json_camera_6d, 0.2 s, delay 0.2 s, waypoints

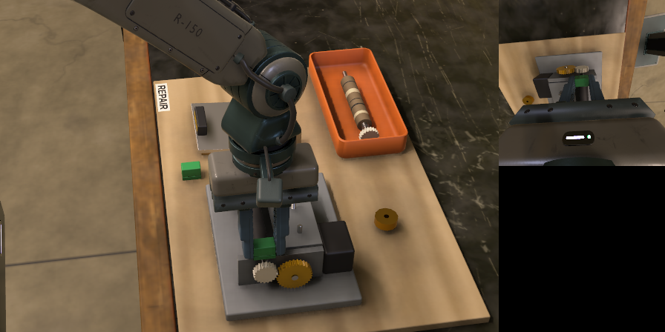R 16 88 932, 2 80 60, -99 11 -11, 25. Base. Camera 784, 0 -74 -67
{"arm": {"position": [0.016, 0.088, 0.932], "rotation": [0.152, 0.595, -0.789, -0.988, 0.107, -0.110], "gripper": 0.025}, "base": [0.000, 0.000, 0.000]}

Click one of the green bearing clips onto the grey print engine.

{"arm": {"position": [0.016, 0.091, 0.931], "rotation": [0.150, 0.595, -0.789, -0.988, 0.106, -0.108], "gripper": 0.000}, "base": [0.000, 0.000, -0.001]}
